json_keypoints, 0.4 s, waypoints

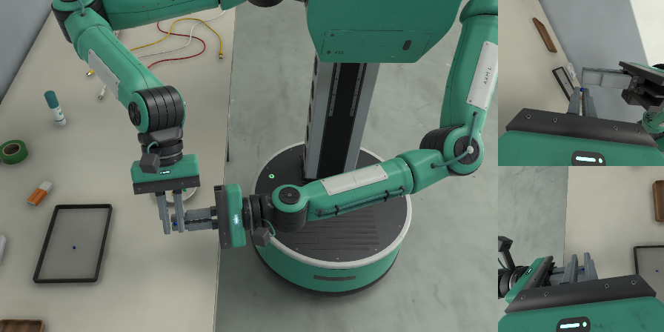R 591 -413 125, 51 9 -85, 18 -98 0, 13. L 564 -412 97, 16 -99 1, -58 -9 81, 6. Camera 1078 -270 830, -67 -1 -75, -2 100 0
{"right": {"points": [529.4, -424.6, 227.3, 588.1, -397.0, 125.0, 593.9, -429.4, 124.9]}, "left": {"points": [544.5, -293.6, 96.7, 556.8, -413.1, 107.6, 571.6, -410.8, 86.9]}}

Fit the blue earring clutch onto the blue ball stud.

{"right": {"points": [534.2, -488.9, 220.1, 594.4, -462.5, 118.3, 599.6, -495.1, 118.3]}, "left": {"points": [546.3, -293.5, 95.8, 558.9, -413.0, 103.4, 572.8, -410.8, 89.2]}}
